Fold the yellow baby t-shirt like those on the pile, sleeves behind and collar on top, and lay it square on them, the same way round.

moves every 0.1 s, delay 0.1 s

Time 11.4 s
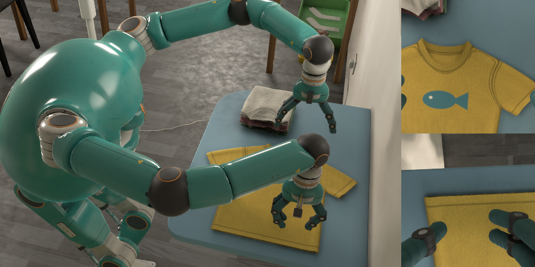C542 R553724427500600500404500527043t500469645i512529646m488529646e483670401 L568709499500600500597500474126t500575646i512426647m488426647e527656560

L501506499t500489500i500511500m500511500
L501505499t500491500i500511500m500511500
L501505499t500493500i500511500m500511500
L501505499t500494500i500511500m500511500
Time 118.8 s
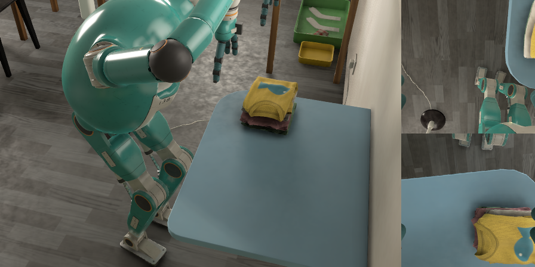C542 R513684536500600500532500595126t500425645i512573647m488574647e481642471 L552684614500600500468500405126t500576646i512426647m488426646e543656681

done
